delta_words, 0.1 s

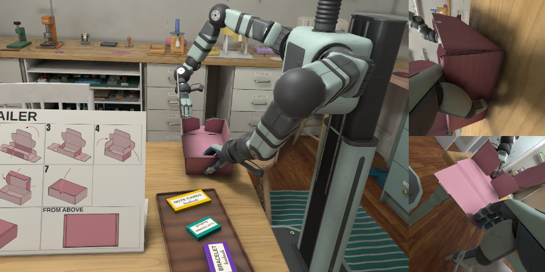R -40 512 1261, 2 98 -18, 17 -18 -97, 62, tips 12 2 104, 18 76 105, 3 76 105, -10 77 102. L 39 515 883, -58 81 4, 12 13 -98, 6, tips 11 -31 104, 17 -48 104, 3 -51 104, -10 -49 102. Base. Camera 1271, 2 41 91, 100 -6 0

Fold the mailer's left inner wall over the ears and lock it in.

R left 1 tipaway 0 close 1t500500500i500500500m500500500r500500500 L down 17 near 3 tipnear 1 tipleft 1 close 6t503491497i499504499m500500500r500502499 B500500500
